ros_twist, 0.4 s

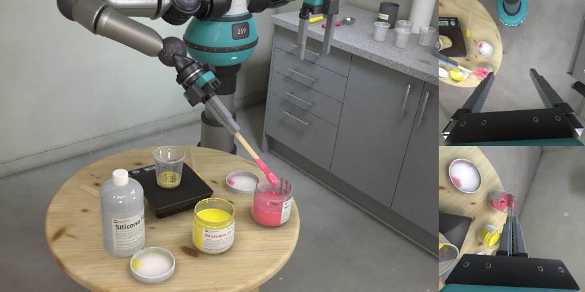R 401 -275 202, 71 28 -64, 60 24 77, 1. L 400 -36 349, 0 0 -100, 0 100 0, 80. Camera 1187 -949 744, -68 55 -50, 60 80 5

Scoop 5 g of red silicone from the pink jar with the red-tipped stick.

right_twist: {linear: {x: -0.003, y: -0.001, z: 0.006}, angular: {x: 0.02, y: -0.01, z: 0.02}}
right_gripper: {position: 0.000}
left_twist: {linear: {x: 0.000, y: 0.000, z: 0.000}, angular: {x: 0.00, y: 0.00, z: 0.00}}
left_gripper: {position: 0.080}
